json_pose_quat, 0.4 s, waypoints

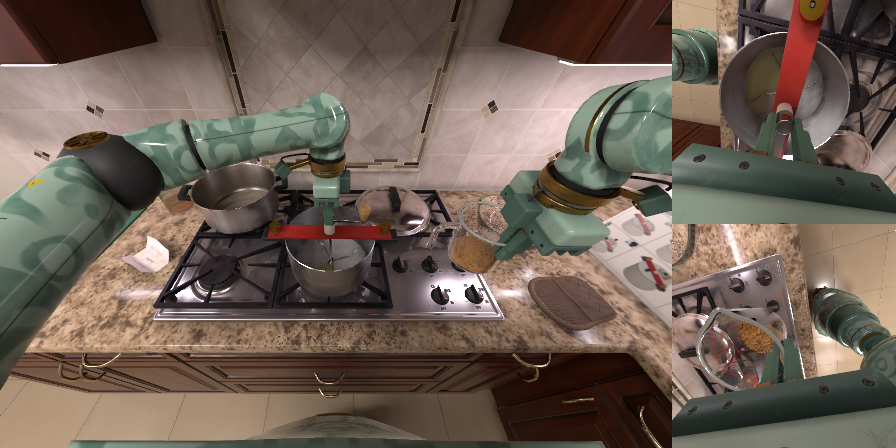R 342 -275 303, 10 0 -99, -99 -1 -10, 4. L 492 16 241, 0 0 -100, 100 -3 0, 21. Base. Head 0 45. Camera 113 0 593, 71 0 -71, 0 -100 0
{"right": {"position": [0.342, -0.275, 0.303], "rotation": [0.036, -0.708, 0.704, -0.035], "gripper": 0.004}, "left": {"position": [0.492, 0.016, 0.241], "rotation": [0.001, 0.716, 0.698, -0.002], "gripper": 0.021}, "base": [0.000, 0.000, 0.000], "head": [0.001, 0.785]}

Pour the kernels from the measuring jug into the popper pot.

{"right": {"position": [0.343, -0.275, 0.305], "rotation": [0.040, -0.708, 0.704, -0.038], "gripper": 0.000}, "left": {"position": [0.492, 0.017, 0.227], "rotation": [0.000, 0.712, 0.702, -0.002], "gripper": 0.000}}
